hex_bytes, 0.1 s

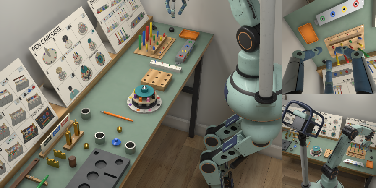R 177 1012 2003, 0 100 -1, -96 0 -26, 42, tips 0 -29 146, 25 14 147, -25 14 146. Base. Camera 1187, 0 61 79, 100 0 0

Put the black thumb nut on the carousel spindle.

6F07A7839803802758B45800800800800800800800800800800800800
